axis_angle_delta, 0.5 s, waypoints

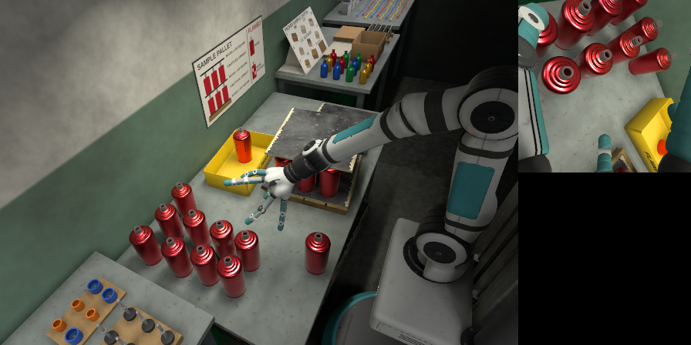R 571 46 315, 67 37 -65, 36 -92 -14, 158, tips 0 -87 147, 113 -37 129, 51 71 147, -51 70 147, -112 -37 129. Base. Camera 209 583 1040, 38 -62 -69, -89 -46 -8

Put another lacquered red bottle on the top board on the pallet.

position: 1.3 3.9 -4.2; rotation: -0.67 -0.01 0.74 13.6; gripper: 15.8; thumb: 0.0 0.0 0.0; index: 0.0 0.0 0.0; middle: -0.1 -0.1 0.0; ring: 0.1 -0.1 0.0; little: 0.0 0.0 0.0
base: 0.0 0.0 0.0
